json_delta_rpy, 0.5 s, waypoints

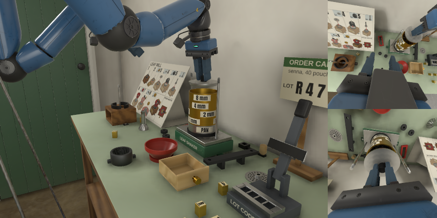R 638 3 253, 19 7 -98, -30 95 1, 20. L 470 181 336, 67 -5 -74, -9 -100 -1, 44. Base. Camera 147 -641 361, 45 85 -27, 88 -47 -2

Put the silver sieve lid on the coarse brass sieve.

{"right": {"position": {"x": 0.8, "y": -1.4, "z": -31.6}, "grip": 0.00}, "left": {"position": {"x": 0.0, "y": -0.2, "z": 0.1}}, "base": {"forward": 0.1, "left": -0.2, "turn_left": 0.0}}
